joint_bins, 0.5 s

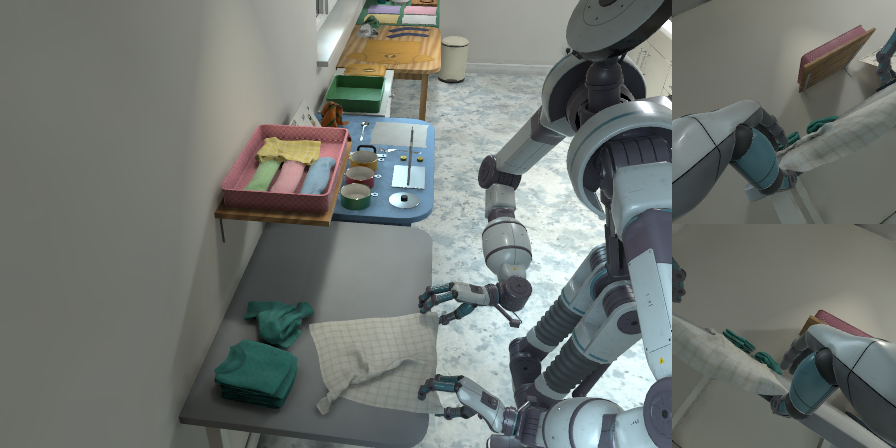R joints 37 35 -103 109 -78 -83 108, 382 35 758, 79 19 -58, 56 15 81, 49, tips 21 23 153, 29 92 154, 6 93 154. L joints 1 70 -61 108 78 65 -33, 372 346 758, 78 -19 -59, -57 15 -81, 47, tips 22 -25 153, 30 -93 154, 6 -94 154. Torso joints 536. Base. Camera 456 1285 1892, 13 -82 -56, -99 -15 -1

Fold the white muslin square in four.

128 129 128 130 128 128 127 97 128 129 129 128 127 128 128 128 128 126 129 128 130 128 129 127 96 128 131 129 128 128 129 128 131 128 128 128 128 128
